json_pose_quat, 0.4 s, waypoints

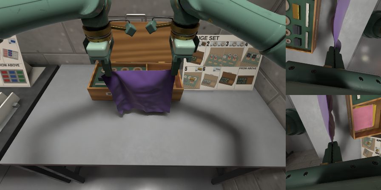R 477 -105 309, -1 1 -100, 100 -3 -1, 2. L 479 114 303, 0 0 -100, -100 1 0, 2. Base. Head 0 50. Camera 126 0 602, 64 0 -77, 0 -100 0
{"right": {"position": [0.477, -0.105, 0.309], "rotation": [0.004, -0.717, -0.697, 0.000], "gripper": 0.002}, "left": {"position": [0.479, 0.114, 0.303], "rotation": [0.000, 0.704, -0.710, 0.002], "gripper": 0.002}, "base": [0.000, 0.000, 0.000], "head": [-0.002, 0.872]}

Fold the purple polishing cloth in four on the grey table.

{"right": {"gripper": 0.000}, "left": {"position": [0.479, 0.114, 0.304], "gripper": 0.000}}
